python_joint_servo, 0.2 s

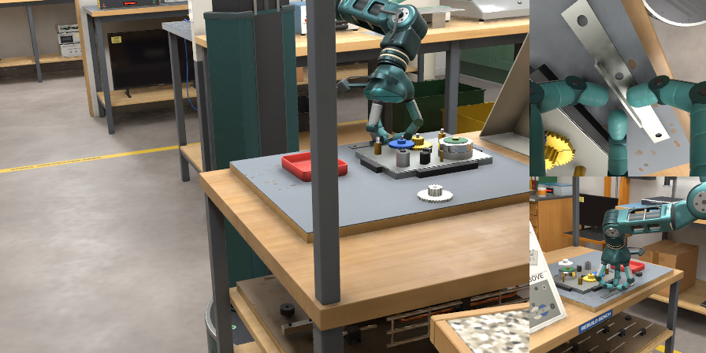R joints 15 0 79 -41 -73 -93, 355 -146 21, 0 0 -100, 4 100 0, 19, tips 0 -19 136, 15 9 136, -14 8 136. Torso joints 823. Base. Camera 1034 -1368 411, -61 73 -31, 78 63 -5
arm.servo_j([0.263, 0.007, 1.370, -0.718, -1.278, -1.617])
arm.gripper.move(0.019)
arm.move_thumb(0.000, -0.019, 0.136)
arm.move_index(0.015, 0.009, 0.136)
arm.move_middle(-0.014, 0.008, 0.136)
torso.move(0.823)
base.move(0.000, 0.000, 0.000)

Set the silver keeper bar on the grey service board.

arm.servo_j([0.274, 0.011, 1.449, -0.704, -1.345, -1.667])
arm.gripper.move(0.029)
arm.move_thumb(0.000, -0.022, 0.137)
arm.move_index(0.019, 0.011, 0.137)
arm.move_middle(-0.019, 0.012, 0.137)
